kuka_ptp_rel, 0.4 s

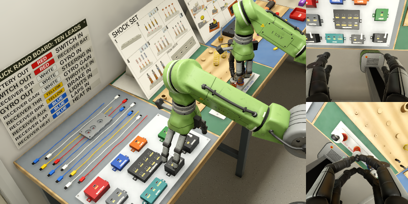R joints -14 15 12 91 106 164 163, 508 -93 111, 0 0 -100, 72 -69 0, 6, tips 15 -10 146, 18 12 147, -18 6 146, -18 -7 146. L joints 16 -14 65 64 115 154 -171, 471 311 152, 0 0 -100, 0 -100 0, 126, tips 18 74 147, 18 -74 147, -18 -74 147, -18 74 147. Torso joints 817. Base. Camera 117 815 910, 49 -54 -69, -79 -61 -8

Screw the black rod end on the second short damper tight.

R: PTP_REL {A1 -0.09, A2 -1.49, A3 3.85, A4 -2.03, A5 -1.48, A6 1.56, A7 -1.39}
R: GRIP(17.9)
R: SET_thumb({thumb_x 1.2, thumb_y -8.6, thumb_z 0.0})
R: SET_index({index_x 0.0, index_y 7.8, index_z 0.0})
R: SET_middle({middle_x 0.0, middle_y 10.5, middle_z 0.6})
R: SET_ring({ring_x 0.0, ring_y -8.9, ring_z 0.6})
L: PTP_REL {A1 0.00, A2 0.09, A3 -0.08, A4 -0.04, A5 0.03, A6 -0.04, A7 0.03}
